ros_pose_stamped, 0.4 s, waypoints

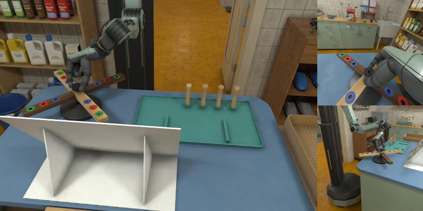R 524 -333 961, 32 -34 -88, -73 -68 0, 22, tips 20 28 149, 20 82 150, 9 54 76, -13 51 67. Camera 1379 -249 1480, -76 21 -61, 27 96 0
pose: {position: {x: 0.5245, y: -0.3332, z: 0.9606}, orientation: {x: 0.891, y: -0.386, z: 0.221, w: 0.096}}
gripper: {position: 0.0216}
thumb: {thumb_x: 0.0199, thumb_y: 0.0276, thumb_z: 0.1489}
index: {index_x: 0.0201, index_y: 0.0823, index_z: 0.1500}
middle: {middle_x: 0.0085, middle_y: 0.0543, middle_z: 0.0757}
ring: {ring_x: -0.0134, ring_y: 0.0514, ring_z: 0.0669}

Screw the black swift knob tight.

pose: {position: {x: 0.5231, y: -0.3349, z: 0.9610}, orientation: {x: 0.968, y: -0.120, z: 0.220, w: 0.030}}
gripper: {position: 0.0287}
thumb: {thumb_x: 0.0200, thumb_y: 0.0226, thumb_z: 0.1489}
index: {index_x: 0.0201, index_y: 0.0883, index_z: 0.1500}
middle: {middle_x: 0.0085, middle_y: 0.0520, middle_z: 0.0854}
ring: {ring_x: -0.0134, ring_y: 0.0494, ring_z: 0.0729}
